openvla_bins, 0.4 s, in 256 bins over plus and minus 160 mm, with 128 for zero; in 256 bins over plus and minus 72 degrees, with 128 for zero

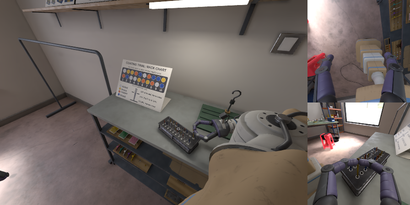R 181 131 522, -97 17 19, 6 -59 80, 0, tips 0 -10 130, 0 7 130. L -393 192 205, 0 81 59, 71 -42 57, 126, tips 0 75 146, 0 -74 147. Base. Head -45 36. Camera 1335, 0 -81 -59

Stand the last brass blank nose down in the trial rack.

131 137 134 128 128 128 1 128 128 128 128 128 128 128 128 128 128 128 128 255 128 128 128 128 128 128 128 128 128 128 128
